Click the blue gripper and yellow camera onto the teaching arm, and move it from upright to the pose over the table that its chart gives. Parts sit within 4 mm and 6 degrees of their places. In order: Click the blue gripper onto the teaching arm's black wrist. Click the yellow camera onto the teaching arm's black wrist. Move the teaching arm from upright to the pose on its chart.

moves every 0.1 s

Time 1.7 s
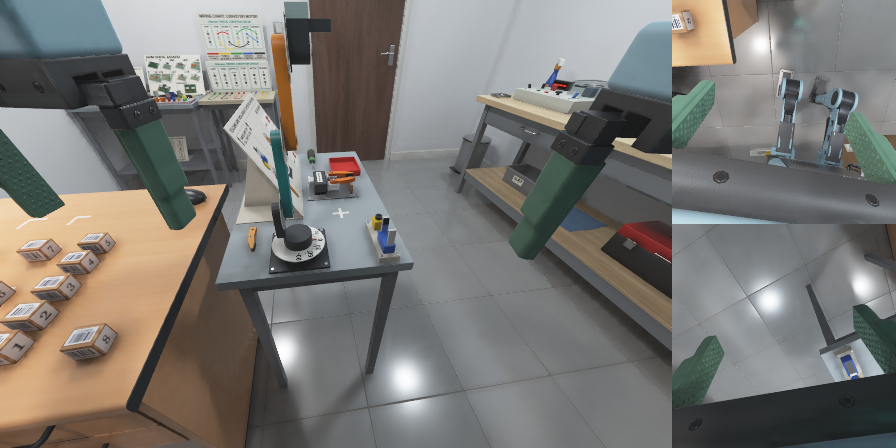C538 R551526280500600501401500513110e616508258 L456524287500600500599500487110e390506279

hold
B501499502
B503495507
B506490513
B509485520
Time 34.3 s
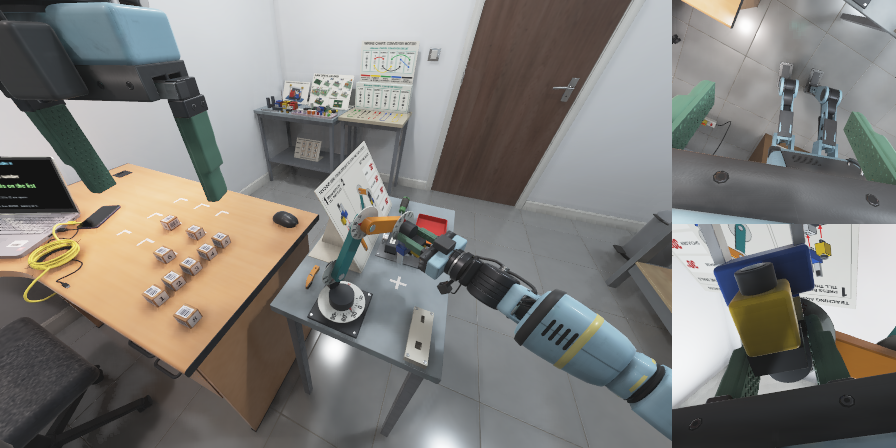C538 R546593367438500579422517439036e615584255 L458525299500600500599500487110e392507284

R502502500498501502500
R502504499497501504500
R503508497495502506500
R503509496494503508500
R502508497494503508500
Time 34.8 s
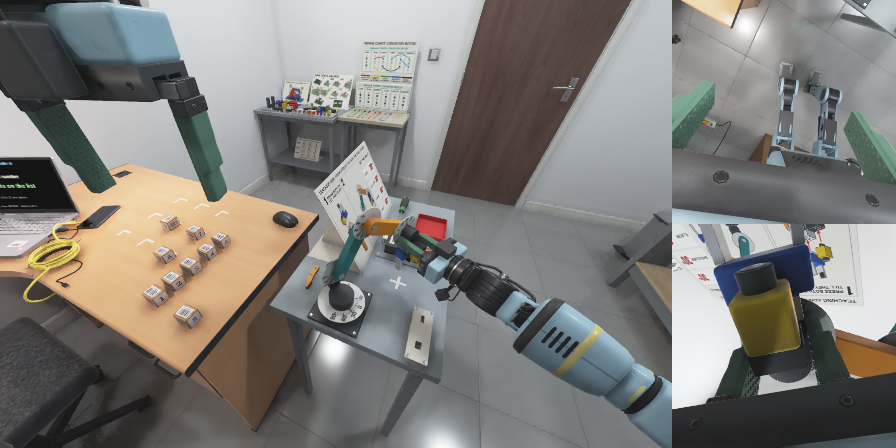C538 R547596366441500581419504441036e615587253 L458525299500600500599500487110e392507285

R501505498496501505500
R501502499498501502500
hold
R501501500
hold
R501501500500500501522
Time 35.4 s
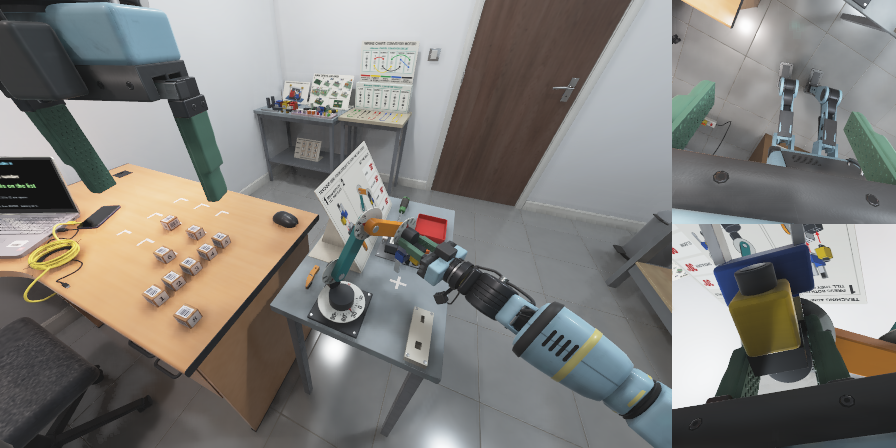C538 R547597365442500581419500442036e614588252 L458525299500600500599500487110e392507285

hold
hold
hold
R500500499500500500512
R504499494
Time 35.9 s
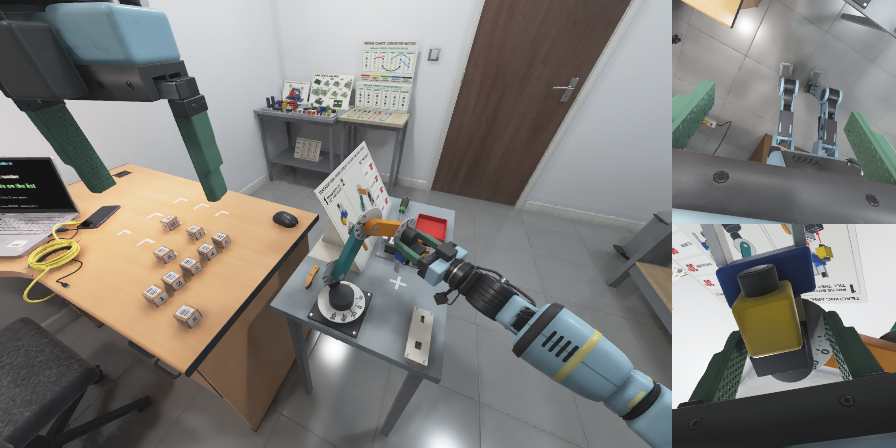C538 R547597365442499581419500442070e614589251 L458525299500600500599500487110e392507284

R510498486
R519496474
R525494463
R528493459
R527494461
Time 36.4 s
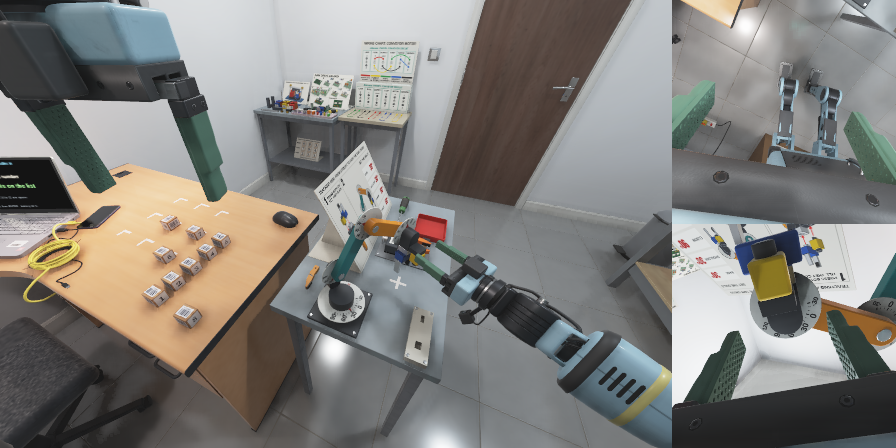C538 R558595350442500582418500442070e625587236 L458525299500600500599500487110e392507285

R521496470
R514497481
R506498492
R502499498
hold
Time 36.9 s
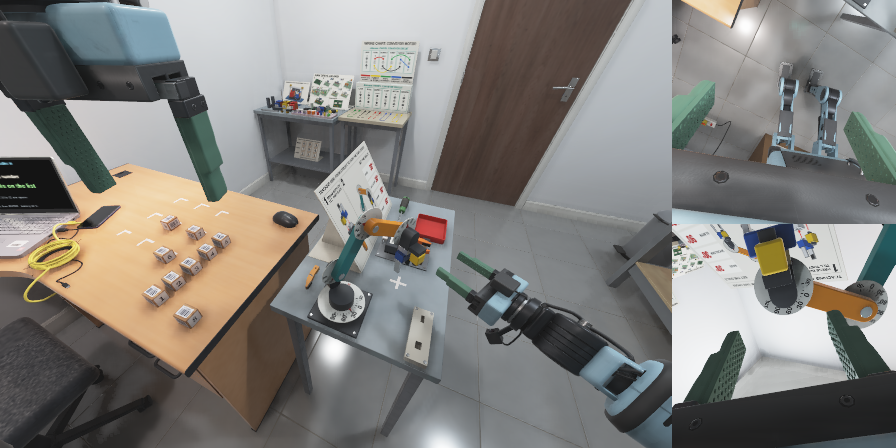C538 R565594340442499581419500442070e631584226 L458525299500600500599500487110e392507284

hold
hold
hold
hold
hold
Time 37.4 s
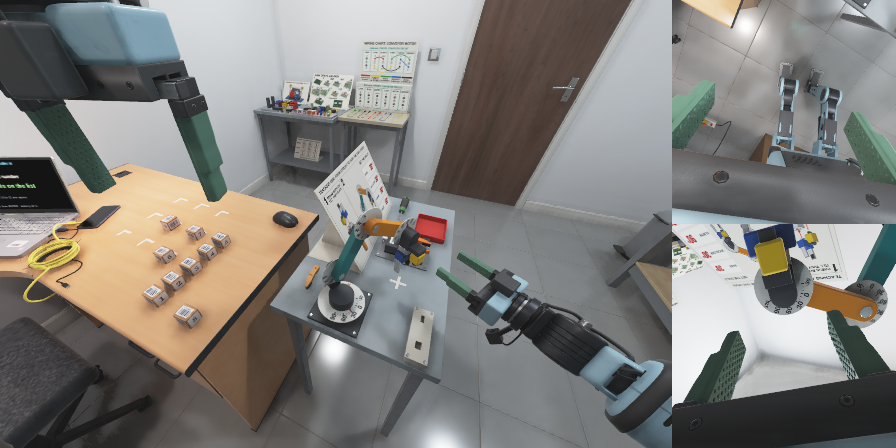C538 R565594340442499581419500442070e631584226 L458525299500600500599500487110e392507284

hold
hold
hold
hold
hold
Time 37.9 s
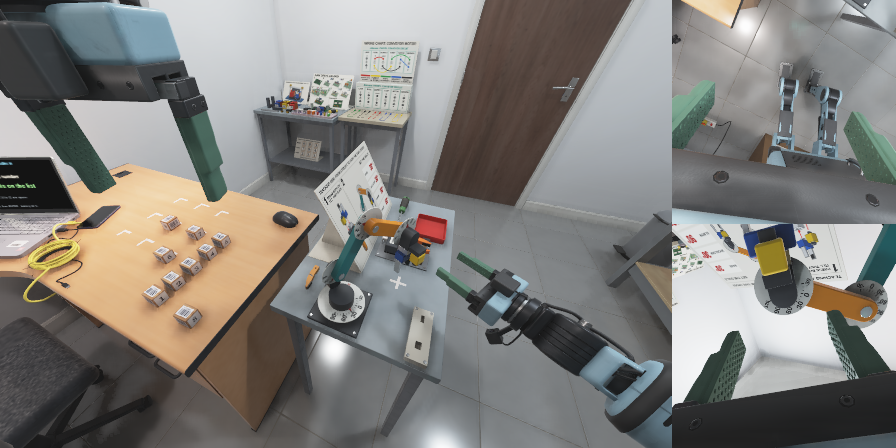C538 R565594340442499581419500442070e631584226 L458525299500600500599500487110e392507284

done
